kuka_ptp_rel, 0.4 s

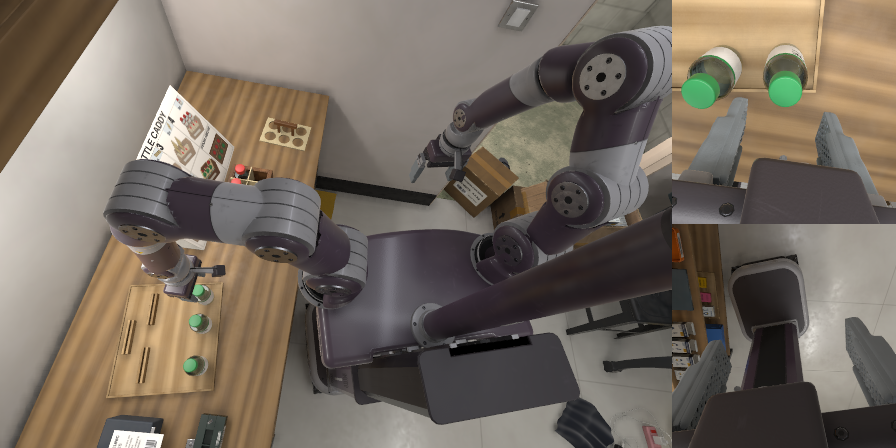R joints -13 7 19 127 0 26 13, 325 -126 334, 0 0 -100, 0 -100 0, 94. L joints 77 33 42 94 0 10 -2, 133 516 156, 0 0 -100, 97 -25 0, 57. Torso joints 878. Base. Camera -103 275 1019, 40 -16 -90, -13 -98 12

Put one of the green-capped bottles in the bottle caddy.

R: PTP_REL {A1 -0.09, A2 -0.01, A3 -0.01, A4 0.00, A5 -0.04, A6 0.02, A7 0.13}
L: PTP_REL {A1 0.06, A2 6.11, A3 0.20, A4 -4.95, A5 0.45, A6 -1.30, A7 -0.56}
L: GRIP(48.2)
